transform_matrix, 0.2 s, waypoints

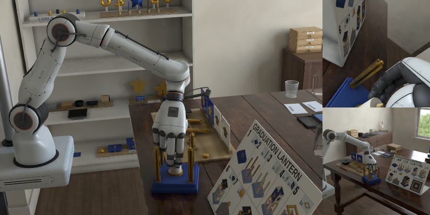R 570 -227 92, -9 3 -100, -23 -97 -1, 32, tips 22 39 176, 34 93 178, 9 92 178, -15 61 79, -32 60 72. Base. Camera 405 -1478 778, 9 93 -37, 99 -12 -4
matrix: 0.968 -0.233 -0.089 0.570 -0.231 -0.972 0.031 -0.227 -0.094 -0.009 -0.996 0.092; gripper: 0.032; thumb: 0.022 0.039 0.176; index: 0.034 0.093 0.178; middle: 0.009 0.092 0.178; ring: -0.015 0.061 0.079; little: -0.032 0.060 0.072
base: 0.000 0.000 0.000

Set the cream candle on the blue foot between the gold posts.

matrix: 0.968 -0.233 -0.092 0.569 -0.236 -0.971 -0.031 -0.223 -0.082 0.051 -0.995 0.089; gripper: 0.017; thumb: 0.023 0.050 0.174; index: 0.033 0.089 0.177; middle: 0.009 0.087 0.176; ring: -0.014 0.061 0.080; little: -0.031 0.060 0.072
